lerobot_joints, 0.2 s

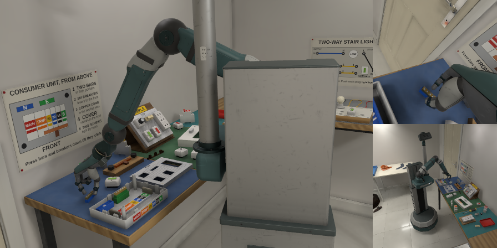R joints -92 53 97 -7 -1, 21 617 31, 1 0 -100, -5 100 0, 12, tips 15 28 124, 15 66 125, 6 43 74. Torso joints 689. Base. Camera -886 -16 586, 91 27 -31, 27 -96 -6
{"j1.pos": -92.3, "j2.pos": 53.0, "j3.pos": 96.8, "j4.pos": -6.8, "j5.pos": -0.9, "grip.pos": 13, "thumb_x.pos": 15.1, "thumb_y.pos": 27.7, "thumb_z.pos": 124.1, "index_x.pos": 15.5, "index_y.pos": 66.3, "index_z.pos": 125.4, "middle_x.pos": 6.3, "middle_y.pos": 43.3, "middle_z.pos": 74.2, "t1.pos": 688.8, "forward.pos": 0.0, "left.pos": 0.0, "turn_left.pos": 0.0}

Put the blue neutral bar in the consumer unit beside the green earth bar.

{"j1.pos": -92.3, "j2.pos": 54.3, "j3.pos": 96.3, "j4.pos": -7.6, "j5.pos": -0.9, "grip.pos": 8, "thumb_x.pos": 15.1, "thumb_y.pos": 31.7, "thumb_z.pos": 124.1, "index_x.pos": 15.5, "index_y.pos": 61.3, "index_z.pos": 125.4, "middle_x.pos": 6.3, "middle_y.pos": 43.3, "middle_z.pos": 73.8, "t1.pos": 688.8, "forward.pos": 0.1, "left.pos": 0.0, "turn_left.pos": 0.0}
